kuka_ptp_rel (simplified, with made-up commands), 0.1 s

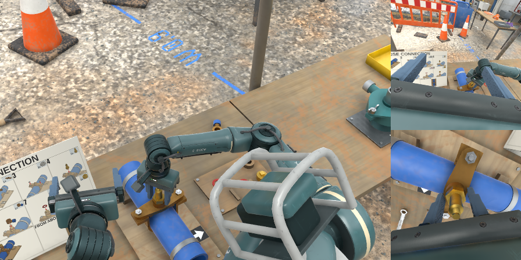R joints 93 3 -83 77 -89 96 -49, 460 61 162, 0 2 -100, 83 56 1, 44. L joints 25 98 44 124 -72 72 29, 330 291 535, 90 -33 -29, -35 -94 -1, 110. Torso joints 340. Base. Camera -317 457 1327, 58 -39 -71, -54 -84 2

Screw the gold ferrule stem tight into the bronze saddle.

R: PTP_REL {A1 0.01, A2 0.12, A3 -0.01, A4 0.10, A5 0.11, A6 -0.15, A7 9.99}
R: GRIP(7.1)
